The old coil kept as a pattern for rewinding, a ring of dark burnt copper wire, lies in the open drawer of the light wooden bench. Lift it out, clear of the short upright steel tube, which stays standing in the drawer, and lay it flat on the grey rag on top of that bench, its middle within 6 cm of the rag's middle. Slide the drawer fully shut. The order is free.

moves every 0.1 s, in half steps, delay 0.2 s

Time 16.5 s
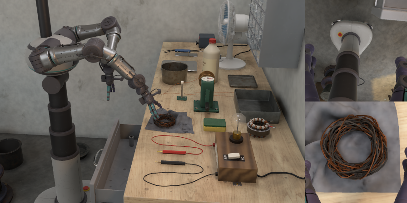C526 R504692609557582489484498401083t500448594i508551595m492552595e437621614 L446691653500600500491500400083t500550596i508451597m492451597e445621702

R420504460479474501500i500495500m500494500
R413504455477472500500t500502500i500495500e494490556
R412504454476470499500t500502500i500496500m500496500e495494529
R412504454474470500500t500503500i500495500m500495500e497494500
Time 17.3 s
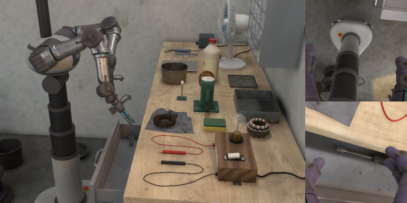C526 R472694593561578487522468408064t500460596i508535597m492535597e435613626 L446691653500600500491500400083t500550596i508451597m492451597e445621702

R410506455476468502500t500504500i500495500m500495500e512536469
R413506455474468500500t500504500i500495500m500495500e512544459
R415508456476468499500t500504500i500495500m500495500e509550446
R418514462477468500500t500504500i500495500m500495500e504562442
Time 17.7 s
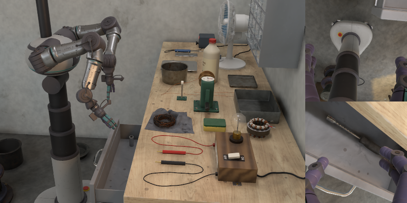C526 R453695583564576488542452423055t500464596i508530597m492530597e437618619 L446691653500600500491500400083t500550596i508451597m492451597e445621702

R425522469474470500500t500504500i500495500m500495500
R435536480474470500500t500504500i500495500m500495500
R445552490474470500500t500504500i500495500m500495500
R459572504474470500500t500504500i500495500m500495500
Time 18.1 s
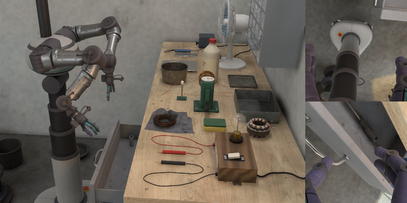C526 R435698575567574489557440445044t500469596i508524597m492524597e438631608 L446690653500600500491500400083t500550596i508451597m492451597e445621702

R472588516477470500500t500504500i500495500m500495500
R482596526479470501500t500505500i500495500m500495500
R489594530479474501500t500505500i500495500m500495500
R499578527483480499500t500505500i500495500m500495500e480564525
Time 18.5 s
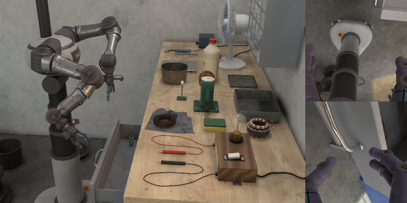C526 R426713575569572491567432471034t500473596i508519597m492519597e435650603 L446691653500600500491500400083t500550596i508451597m492451597e445621702

R511560519487484500500t500506500i500495500m500495500
R524540508492490501500t500506500i500495500m500495500
R534526501t500506500i500495500m500495500
R541516499t500506500i500494500m500495500
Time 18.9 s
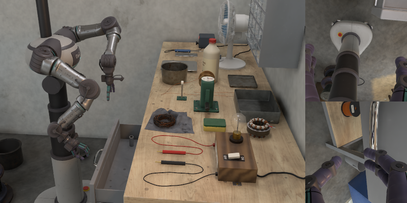C526 R426730580570571493570429491022t500479596i508513597m492513597e430664607 L446691653500600500491500400083t500550596i508451597m492451597e445621702

R545512497t500506500i500494500m500495500
R555506495501500496500t500506499i500495500m500495500
R572504493501500493500t500506499i500496500m500496500
R583500491499500492500t500506500m500498501
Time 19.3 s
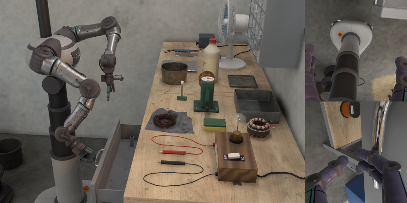C526 R433734580570571493570429493007t500487597i508505597m492506596e431663609 L446690653500600500491500400083t500550596i508451597m492451597e445621702

R591500490499500489500t500505500
R596498491499500489500t500505500
R596498491499500489500t500502499i500501501m500501501
R591498490499500489500t500505497i500499499m500499499
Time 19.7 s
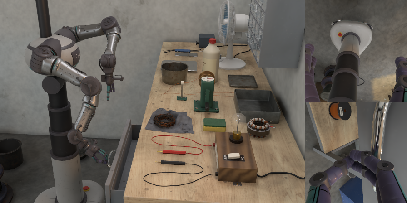C526 R450735578575566493566425494000t500493596i508499596m492499596e432661609 L446690653500600500491500400083t500550596i508451597m492451597e445621702

R585498492500500490500
R569498493499500492500t500505498
R552498495499500494500
R536498495500500497500
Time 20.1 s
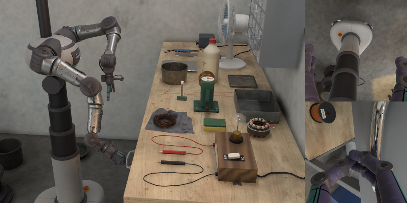C526 R469735577580560492559420494000t500494596i508498595m492498595e432661607 L446690653500600500491500400083t500550596i508451597m492451597e445621702

R527498498
R524498498
R522498497
R521498499
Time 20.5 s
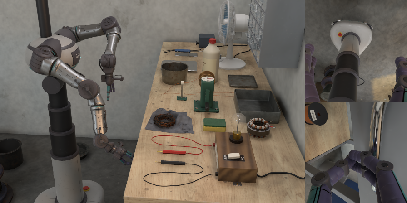C526 R478735576581558492557418494000t500494596i508498595m492498595e430663606 L446690653500600500491500400083t500550596i508451597m492451597e445621702

R516500499i500499500
R508500499
hold
hold
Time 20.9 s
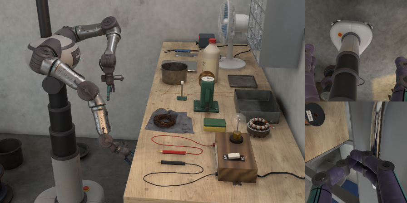C526 R483735575582557492557418494000t500495596i508500596m492500596e429664605 L446691653500600500491500400083t500550596i508451597m492451597e445621702

R492498501
R479498501t500497501i500506502m500506502
R459496504t500478505i500526506m500526506e511488516
R441490507t500463503i500543503m500544503
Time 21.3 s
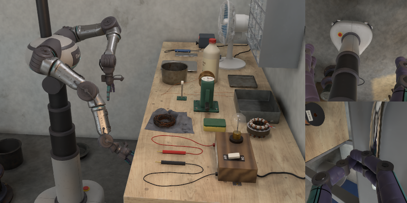C526 R482735575582557492557418494000t500495596i508499596m492500596e430664605 L446691653500600500491500400083t500550596i508451597m492451597e445621702

R428474507t500462499i500543498m500542498
R423462508t500474495i500528495
R431456507m500513496
R445456505
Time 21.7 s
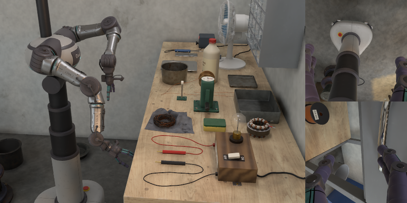C526 R471732576581557492557418494062t500463600i508536601m492536601e433660608 L446691653500600500491500400083t500550596i508451597m492451597e445621702

R464468505
R479480504
R492490501
R497496500
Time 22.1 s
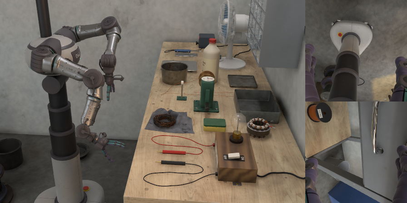C526 R459724578581558492557418494083t500451596i508549597m492549597e436653610 L446691653500600500491500400083t500550596i508451597m492451597e445621702

hold
hold
hold
hold
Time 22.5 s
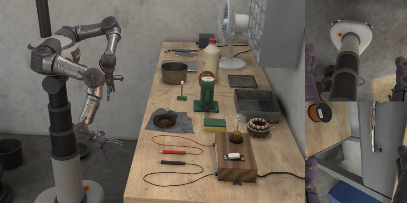C526 R458722578581557492557418494083t500450596i508549597m492549597e436652610 L446691653500600500491500400083t500550596i508451597m492451597e445621702

hold
hold
hold
hold
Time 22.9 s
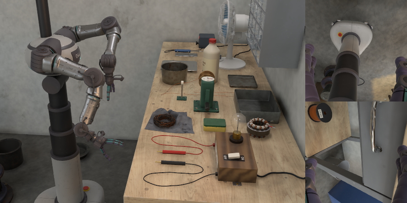C526 R458722578581558492557418494083t500450596i508549597m492549597e436652610 L446691653500600500491500400083t500550596i508451597m492451597e445621702

hold
hold
hold
hold
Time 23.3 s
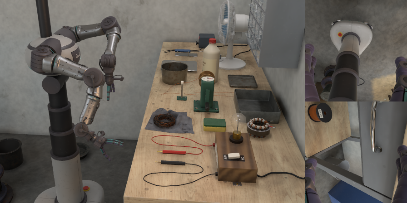C526 R458722578581558492557418494083t500450596i508549597m492549597e436652610 L446691653500600500491500400083t500550596i508451597m492451597e445621702

done
